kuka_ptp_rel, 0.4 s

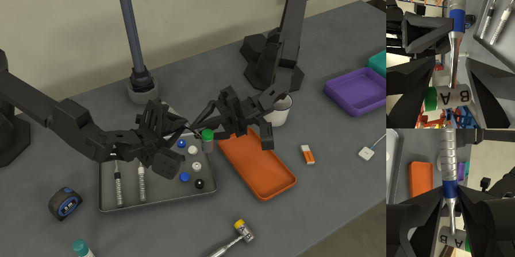R joints 43 28 79 74 64 -12, 347 32 197, -33 87 -37, -17 33 93, 15. L joints 35 12 107 93 50 -22, 380 55 201, 3 -96 -29, -5 29 -96, 36. Camera 787 -103 717, -62 22 -76, 34 94 0

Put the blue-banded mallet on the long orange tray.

R: GRIP(5.3)
L: PTP_REL {A1 0.00, A2 -0.12, A3 0.25, A4 0.20, A5 -0.08, A6 -0.19}
L: GRIP(27.0)
